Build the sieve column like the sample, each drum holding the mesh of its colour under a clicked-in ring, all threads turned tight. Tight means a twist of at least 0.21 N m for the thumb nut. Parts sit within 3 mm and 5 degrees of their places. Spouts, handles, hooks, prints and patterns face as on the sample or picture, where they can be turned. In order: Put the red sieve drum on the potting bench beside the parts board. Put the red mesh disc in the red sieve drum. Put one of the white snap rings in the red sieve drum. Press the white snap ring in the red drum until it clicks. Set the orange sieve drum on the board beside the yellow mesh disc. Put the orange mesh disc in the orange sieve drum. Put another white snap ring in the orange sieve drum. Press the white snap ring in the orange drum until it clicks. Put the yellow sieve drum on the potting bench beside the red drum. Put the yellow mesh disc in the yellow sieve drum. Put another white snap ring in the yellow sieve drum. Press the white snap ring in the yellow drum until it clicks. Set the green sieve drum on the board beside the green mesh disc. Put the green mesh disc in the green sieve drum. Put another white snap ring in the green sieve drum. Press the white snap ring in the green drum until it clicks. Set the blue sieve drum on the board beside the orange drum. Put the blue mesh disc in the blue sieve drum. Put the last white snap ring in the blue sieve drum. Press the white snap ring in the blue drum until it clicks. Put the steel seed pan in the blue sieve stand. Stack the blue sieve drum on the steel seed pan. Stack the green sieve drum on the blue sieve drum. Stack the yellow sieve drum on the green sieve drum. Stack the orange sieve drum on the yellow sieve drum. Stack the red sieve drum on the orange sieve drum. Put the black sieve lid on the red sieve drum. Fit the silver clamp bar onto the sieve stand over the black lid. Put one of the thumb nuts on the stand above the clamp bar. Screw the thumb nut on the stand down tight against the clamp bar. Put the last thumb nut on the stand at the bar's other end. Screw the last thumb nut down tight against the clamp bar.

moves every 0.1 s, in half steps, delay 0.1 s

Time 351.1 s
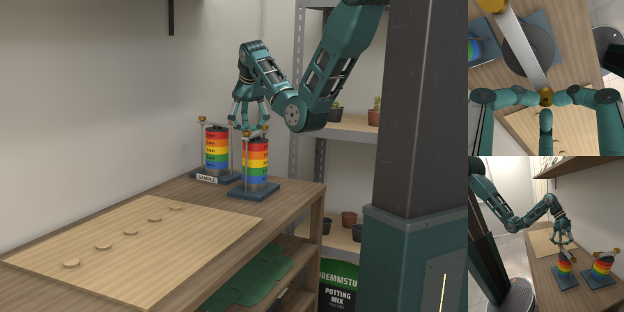C514 R511576617500600500522500402019t500482636i515509636m485509636e545552552

hold
hold
R500510500
R501516502498506501500
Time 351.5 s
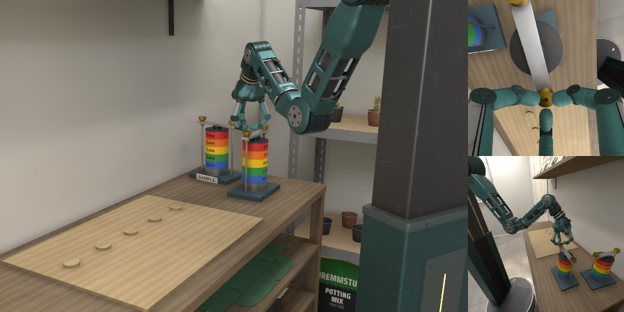C514 R511576616500600500532500405019t500482636i515509636m485509636e547552552

R500514500498542501500
R502508499499582498500t500500501
R500508500499602498500
R498508501499608498500m500500501
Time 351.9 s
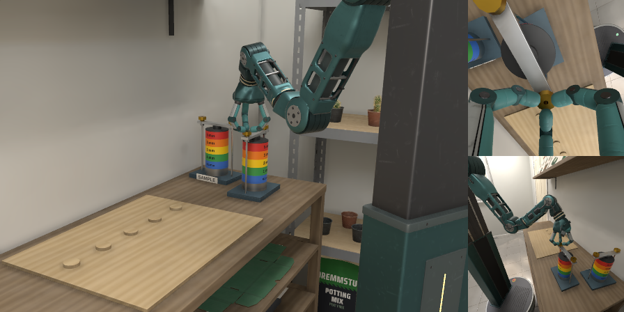C514 R511577616499600500505500400018t500483635i515508635m485509636e545552552

R498508501498608499500t500499502i501501502
R500506500499602498500m499500502
R500498500499566498500
R501492502499520498500t500498502i502501502
